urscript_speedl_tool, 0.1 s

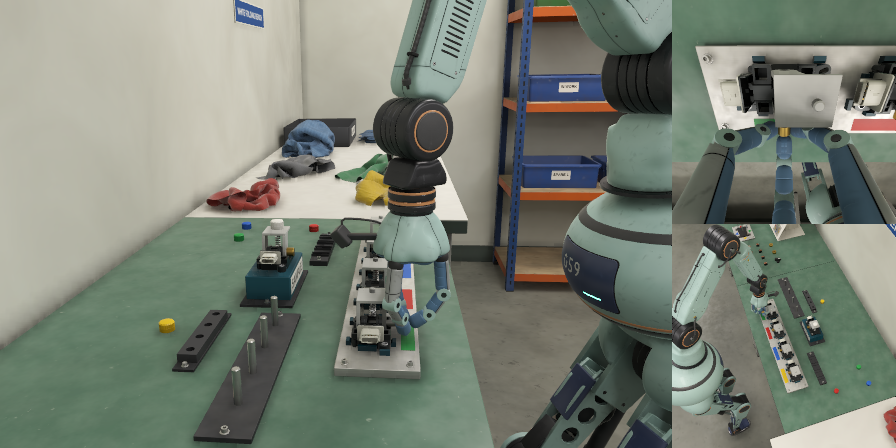R 93 330 700, 1 100 0, 59 0 81, 9, tips 0 -16 147, 13 9 147, -5 3 142. Base. Camera 364, 0 27 96, 100 2 0

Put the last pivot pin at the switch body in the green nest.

speedl(in_tool([0.000, 0.000, 0.000, 0.00, 0.00, 0.00]), a=5)
rq_move(228)
set_thumb([0.000, 0.000, 0.000])
set_index([0.000, 0.000, 0.000])
set_middle([0.000, 0.000, 0.000])
set_base([0.000, 0.000, 0.00])
